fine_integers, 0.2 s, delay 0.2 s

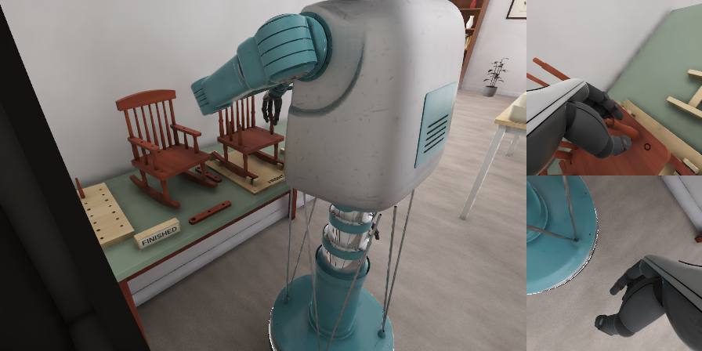R 36 -299 458, -66 -6 -75, 74 7 -67, 24, tips 15 19 124, 16 74 126, 6 43 74. L 430 -97 918, 0 0 -100, -97 26 0, 27, tips 15 -26 124, 24 -68 126, 7 -68 125. Base. Camera -308 646 1260, 63 -60 -49, -69 -73 0
3555,-29894,45779,-17261,-18855,7195,2438,1520,1941,12418,1555,7410,12568,630,4347,7445,42993,-9664,91755,-19148,24869,-52,2726,1463,-2562,12402,2368,-6760,12550,654,-6816,12531,0,0,0

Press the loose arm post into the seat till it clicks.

3565,-29881,45774,-17261,-18856,7193,2454,1505,1897,12497,1551,7427,12570,626,4350,7498,44267,-10083,96622,-19136,24875,-38,2714,1479,-2477,12402,2361,-6746,12552,656,-6846,12482,12,-4,-1
